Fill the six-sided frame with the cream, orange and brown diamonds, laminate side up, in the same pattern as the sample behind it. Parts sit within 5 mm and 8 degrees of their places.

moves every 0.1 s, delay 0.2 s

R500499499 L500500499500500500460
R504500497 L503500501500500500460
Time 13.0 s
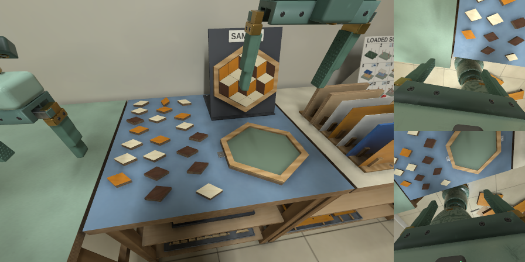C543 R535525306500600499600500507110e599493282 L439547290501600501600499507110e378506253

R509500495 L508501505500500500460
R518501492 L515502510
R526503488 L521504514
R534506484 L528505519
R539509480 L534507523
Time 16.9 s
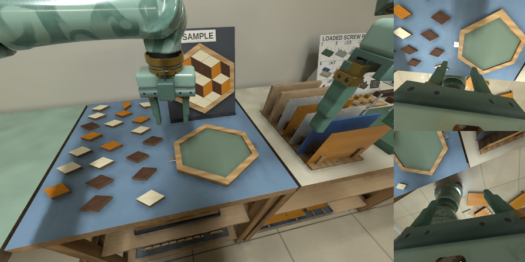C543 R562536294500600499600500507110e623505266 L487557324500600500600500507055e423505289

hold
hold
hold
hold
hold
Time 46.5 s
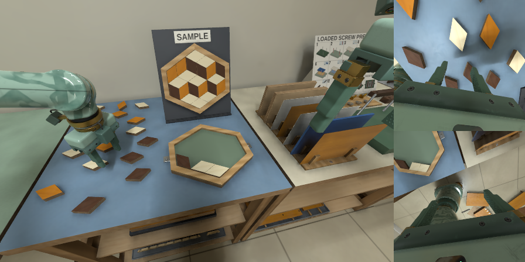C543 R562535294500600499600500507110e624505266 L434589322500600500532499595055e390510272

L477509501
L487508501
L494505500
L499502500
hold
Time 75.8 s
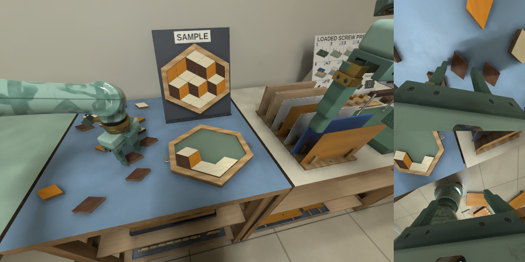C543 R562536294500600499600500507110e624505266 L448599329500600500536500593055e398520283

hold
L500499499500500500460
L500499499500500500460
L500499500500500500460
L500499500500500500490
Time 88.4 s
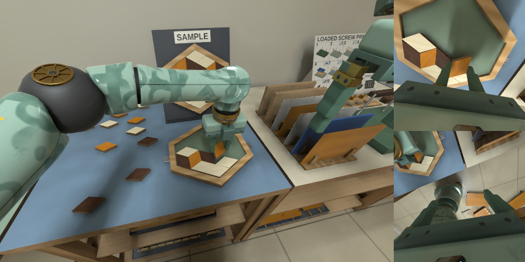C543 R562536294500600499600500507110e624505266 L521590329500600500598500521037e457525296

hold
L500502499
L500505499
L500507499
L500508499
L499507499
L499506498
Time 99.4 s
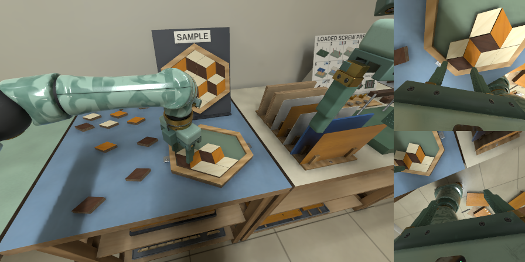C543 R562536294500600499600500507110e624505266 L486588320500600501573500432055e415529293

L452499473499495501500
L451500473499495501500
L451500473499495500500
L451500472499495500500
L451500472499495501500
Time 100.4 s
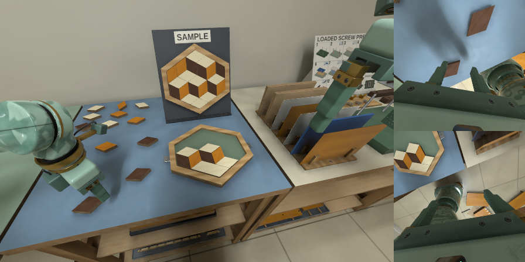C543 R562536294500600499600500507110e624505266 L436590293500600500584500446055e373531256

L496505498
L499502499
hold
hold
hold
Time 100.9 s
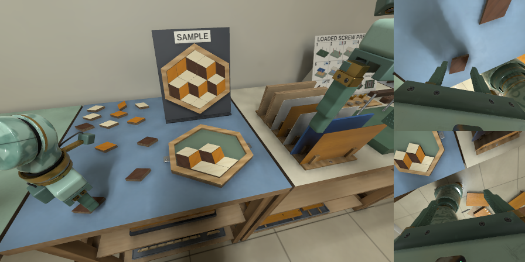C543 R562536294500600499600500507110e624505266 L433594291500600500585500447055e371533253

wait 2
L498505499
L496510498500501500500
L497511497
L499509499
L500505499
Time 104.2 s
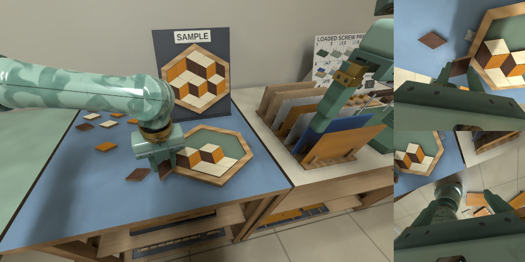C543 R562536294500600499600500507110e624505266 L484587312499600500592501539037e417516292

L535499515501481499500
L536499515501481499500
L536499515501481500500
L535499515501482500500
L535499515501482499500
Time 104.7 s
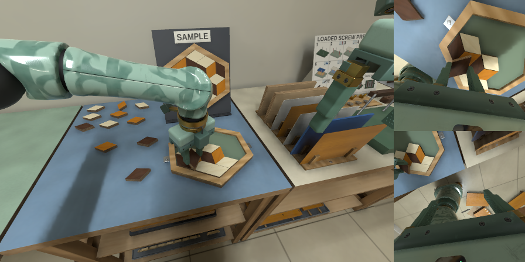C543 R562536294500600499600500507110e624505266 L504587320499600500572501569037e438515295

L535500515501481499500
L536500516501481500500
L533501514501483500500
L528503512501485499500
L520505510501488499500
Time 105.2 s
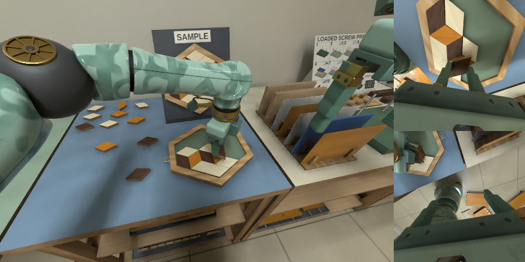C543 R562536294500600499600500507110e624505266 L522587327499600499547501588037e457517295

L513506507501492500500
L508506503501496500500
L504504501
hold
hold
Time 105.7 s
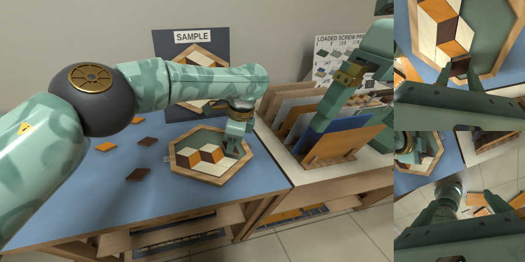C543 R562536294500600499600500507110e624505266 L530590331500600500532500595037e470523292

L499500500
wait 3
L500503500
L499506500500499500500
L499507499
L500507499
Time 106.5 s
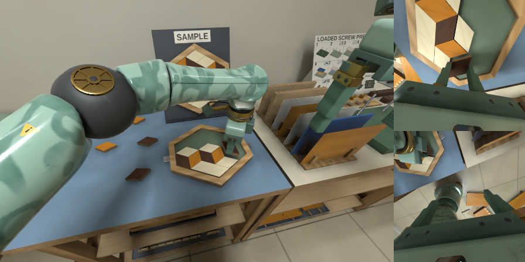C543 R562536294500600499600500507110e624505266 L530591331500600500531500595037e470524292

L500506499
L499505497
L498503495
L498501494
L499499496
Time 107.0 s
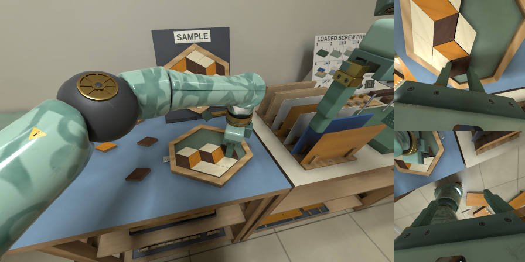C543 R562536294500600499600500507110e624505266 L530595330500600500531500595037e469525293

hold
hold
L500499499500500500518
hold
hold
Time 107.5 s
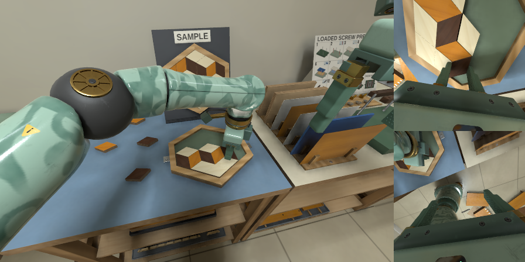C543 R562536294500600499600500507110e624505266 L530595329500600500531500595048e469524293

hold
L498497498
L496492495
L491489489500499500500
L483489481500497500500
L472490478500496500500
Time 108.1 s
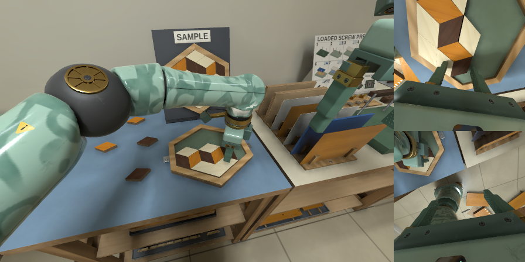C543 R562536294500600499600500507110e624505266 L528593328500600500531500595055e465521293

L461493478499496500500e460472500
L454496482499495500500e459472497
L450498488499494500500e457476495
L448499493499494500500e458481493
L447499497499494500500
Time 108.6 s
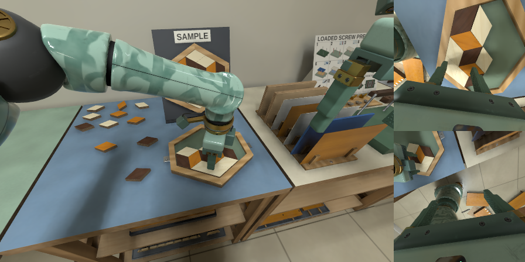C543 R562535294500600499600500507110e624505266 L510589318500600501523499597055e444506292

L447501499499494501500
L447500499499495501500
L447500496500495500500
L448500494500494500500
L452503493500495501500
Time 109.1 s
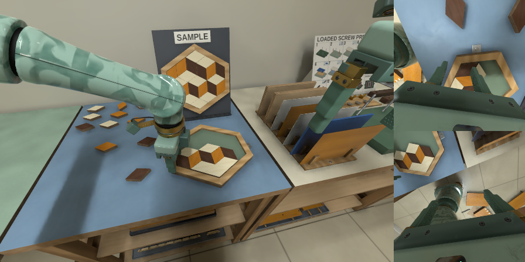C543 R562536294500600499600500507110e624505266 L481589317500600500513500599055e420502287

L460505492499496501500
L471507493499497501500
L482508496500498501500
L490507497
L496504499500499500500
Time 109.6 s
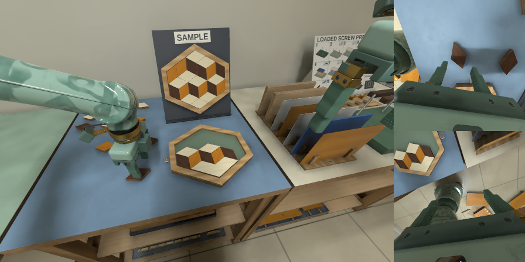C543 R562536294500600499600500507110e624505266 L460592314500600500505500600055e405503281

L499502499
hold
hold
hold
hold
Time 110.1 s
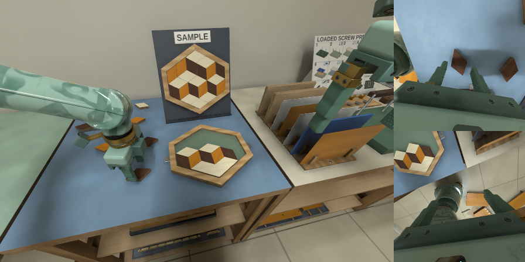C543 R562536294500600499600500507110e624505266 L459594313500600500504500600055e404504280

hold
L499505499
L499511499
L500512499
L500508499
L500504499
hold
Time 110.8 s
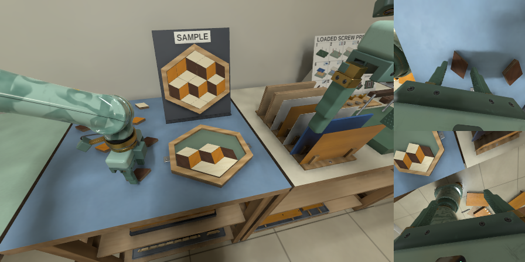C543 R562536294500600499600500507110e624505266 L458598313500600500504500600055e404506282

hold
hold
L500499500500501500460
L500499500500501500460
L500500499500500500460
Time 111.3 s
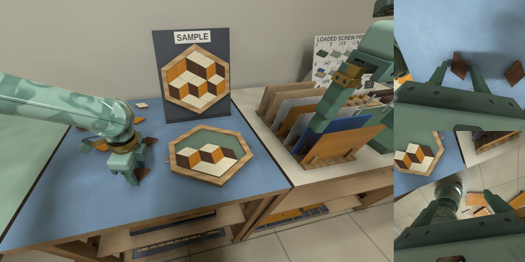C543 R562536294500600499600500507110e624505266 L458599313500600500504500600040e404507282

hold
L501496499
L501490500
L505482503500503500500
L510476506500507500500
L517477509500511500500
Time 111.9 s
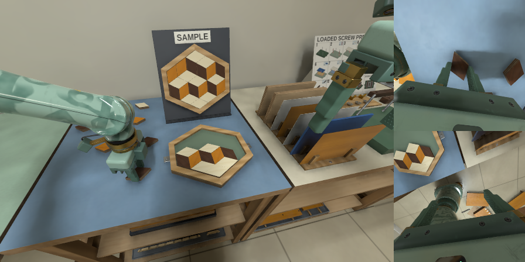C543 R562536294500600499600500507110e624505266 L459596313500600500505500600037e405505281

L524484512500515500500
L527492515500517500500
L528497516500518500500
L528499515500518500500
L528500515500518500500
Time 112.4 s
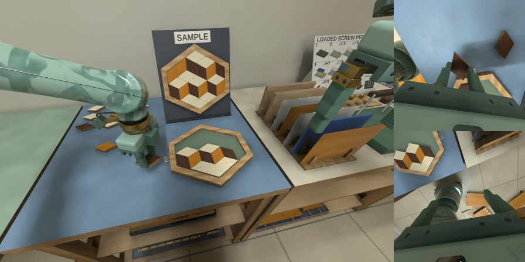C543 R562536294500600499600500507110e624505266 L469588319500600500527500596037e412503285

L528500515501518499500
L528499515501518499500
L528499514500518500500
L528500514500518500500
L527500515501518500500
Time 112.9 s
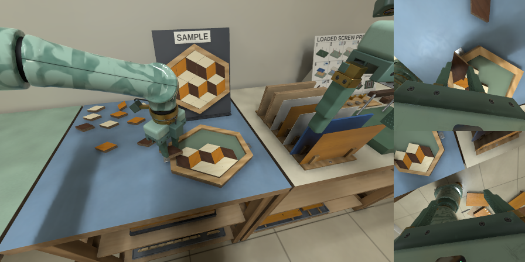C543 R562536294500600499600500507110e624505266 L486587328500600499561501579037e428511293

L527499515501518500500
L528499515500518499500
L528500515500518499500
L528500515501518500500
L528499515501518500500
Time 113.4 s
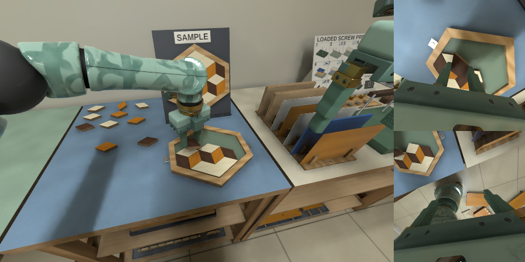C543 R562536294500600499600500507110e624505266 L501588336500600499584500554037e444519297

L526500514501516500500
L522502512501514500500
L517504509501511500500
L511504506501507500500
L506504503501504500500
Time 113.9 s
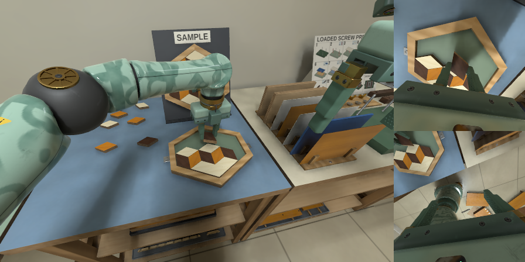C543 R562536294500600499600500507110e624505266 L515588343500600499597500526037e462528296

L503503501500502500500e504508500
Le500507501
L500500500
hold
hold
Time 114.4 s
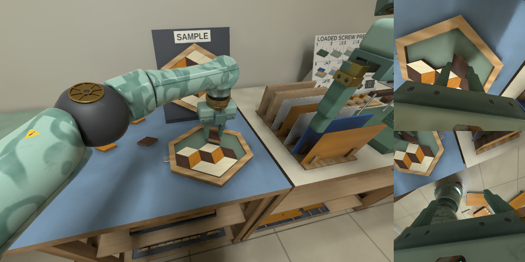C543 R562535294500600499600500507110e624505266 L517590345500600500598500521037e465530295

hold
hold
L499503500
L499506500
L500507500
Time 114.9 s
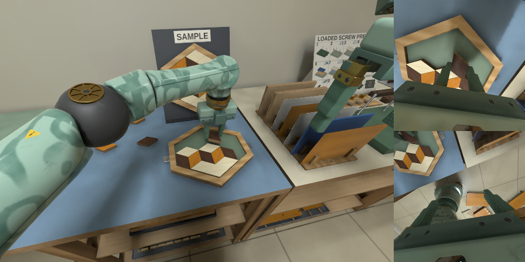C543 R562535294500600499600500507110e624505266 L517590345500600500598500521037e465531295

L500507499
L500507498
L499505498
L499503497
L499501495
